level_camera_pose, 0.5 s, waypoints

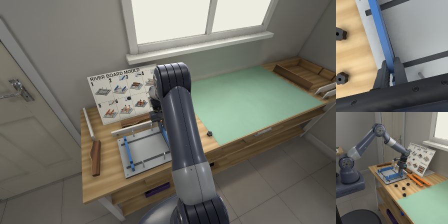R -30 687 546, 12 95 -28, -93 0 -38, 12. Base. Camera 1524, 0 71 71, 100 0 0
R492672387512595472407500462012 B500500500

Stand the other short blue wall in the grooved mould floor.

R492674386512596473408500461000
